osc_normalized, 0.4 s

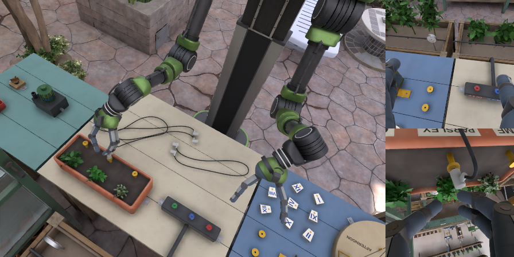R 741 -251 161, 65 27 -71, -23 96 16, 20, tips 0 -19 145, 12 18 146, -12 18 146. L 676 303 302, 75 19 -63, 13 -98 -14, 126, tips 0 75 145, 12 -74 147, -12 -74 147. Base. Camera 1002 154 1006, -53 -18 -83, -51 85 14

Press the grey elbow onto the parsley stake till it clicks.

[0.001, -0.004, -0.053, 0.000, 0.000, 0.000, 0.68, 0.000, 0.000, 0.000, 0.000, 0.000, 0.000, 0.000, 0.000, 0.000, 0.000, 0.000, 0.000, 0.000, 0.000, 0.000, -1.00, 0.000, 0.000, 0.000, 0.000, 0.000, 0.000, 0.000, 0.000, 0.000, 0.000, 0.000, 0.000]
